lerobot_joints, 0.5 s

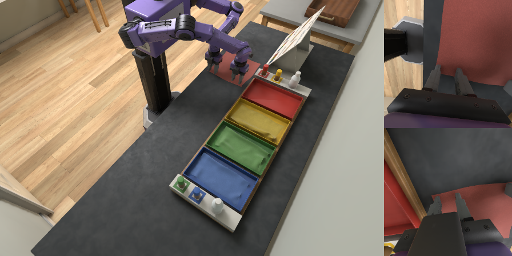R joints 112 -21 34 60 -11 -66 156, 525 85 826, -1 0 -100, -100 -2 1, 36. L joints 62 41 98 125 29 114 136, 354 84 815, 1 0 -100, 100 2 1, 36. Torso joints 709. Base. Camera 935 -860 1800, -35 43 -83, 80 60 -3
{"right_j1.pos": 111.5, "right_j2.pos": -21.1, "right_j3.pos": 33.8, "right_j4.pos": 59.6, "right_j5.pos": -11.0, "right_j6.pos": -66.3, "right_j7.pos": 156.0, "right_grip.pos": 39, "left_j1.pos": 61.9, "left_j2.pos": 40.7, "left_j3.pos": 97.9, "left_j4.pos": 125.4, "left_j5.pos": 28.6, "left_j6.pos": 114.2, "left_j7.pos": 136.1, "left_grip.pos": 38, "t1.pos": 709.5, "forward.pos": 0.0, "left.pos": 0.0, "turn_left.pos": 0.0}

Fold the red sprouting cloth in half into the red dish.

{"right_j1.pos": 111.4, "right_j2.pos": -21.2, "right_j3.pos": 33.8, "right_j4.pos": 59.3, "right_j5.pos": -11.0, "right_j6.pos": -66.4, "right_j7.pos": 156.0, "right_grip.pos": 39, "left_j1.pos": 61.3, "left_j2.pos": 40.6, "left_j3.pos": 97.6, "left_j4.pos": 124.8, "left_j5.pos": 28.2, "left_j6.pos": 113.4, "left_j7.pos": 136.1, "left_grip.pos": 38, "t1.pos": 709.4, "forward.pos": 0.0, "left.pos": 0.0, "turn_left.pos": 0.0}
